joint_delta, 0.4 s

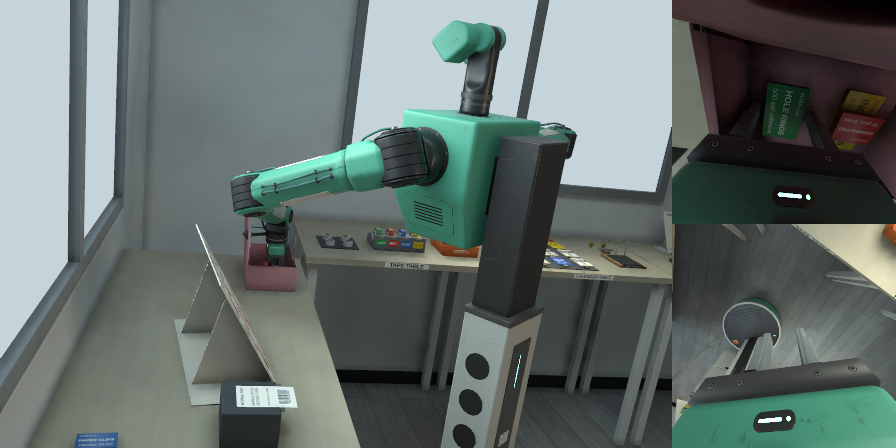R joints 117 88 -113 136 -87 92 -133, 367 -392 327, -1 0 -100, 0 -100 0, 36. L joints 66 19 -97 73 72 -70 111, 621 73 19, 0 0 -100, 79 -61 0, 68. Torso joints 757. Base. Camera -766 1419 737, 63 -73 -26, -73 -67 12

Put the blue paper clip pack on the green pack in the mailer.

R499501499500499499500500 L543524514561522455522500 T501 B500500500
